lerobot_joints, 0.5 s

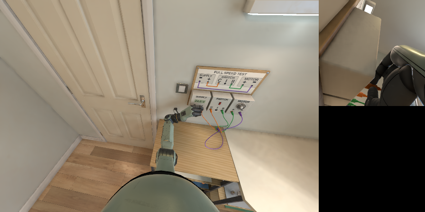R joints 7 30 52 -122 -95 113, 645 -306 280, 4 -100 -6, -24 -7 97, 0, tips 20 43 128, 25 67 131, 8 54 76, -14 51 68. Torso joints 671. Base. Camera 111 1 855, 71 1 -70, 2 -100 0
{"j1.pos": 7.0, "j2.pos": 30.4, "j3.pos": 51.9, "j4.pos": -121.8, "j5.pos": -94.6, "j6.pos": 112.7, "grip.pos": 0, "thumb_x.pos": 19.8, "thumb_y.pos": 43.0, "thumb_z.pos": 128.2, "index_x.pos": 24.6, "index_y.pos": 66.5, "index_z.pos": 130.6, "middle_x.pos": 8.4, "middle_y.pos": 54.0, "middle_z.pos": 76.0, "ring_x.pos": -13.6, "ring_y.pos": 51.4, "ring_z.pos": 67.5, "t1.pos": 671.1, "forward.pos": 0.0, "left.pos": 0.0, "turn_left.pos": 0.0}

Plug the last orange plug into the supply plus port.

{"j1.pos": 6.9, "j2.pos": 35.3, "j3.pos": 42.5, "j4.pos": -121.5, "j5.pos": -97.0, "j6.pos": 116.4, "grip.pos": 0, "thumb_x.pos": 25.8, "thumb_y.pos": 67.5, "thumb_z.pos": 113.7, "index_x.pos": 29.7, "index_y.pos": 43.4, "index_z.pos": 114.6, "middle_x.pos": 8.4, "middle_y.pos": 53.5, "middle_z.pos": 76.2, "ring_x.pos": -13.6, "ring_y.pos": 51.0, "ring_z.pos": 67.7, "t1.pos": 671.2, "forward.pos": 0.0, "left.pos": 0.0, "turn_left.pos": 0.0}
